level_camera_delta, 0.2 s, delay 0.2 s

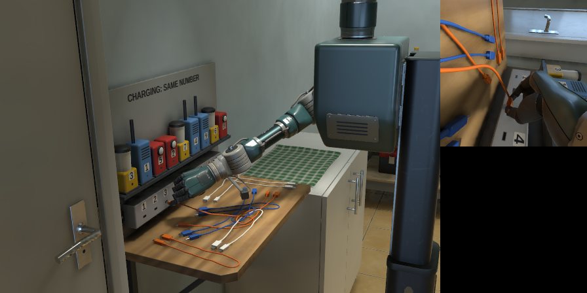R -152 561 1292, -76 58 29, -43 -13 -89, 5, tips 15 32 124, 16 59 125, 6 45 62, -10 43 55, -22 42 51. Base. Camera 625, -1 29 96, 100 3 0

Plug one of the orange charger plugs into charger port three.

R498502501510502496495t500513496i502490496m500499501r500500500l501499501 B500500500
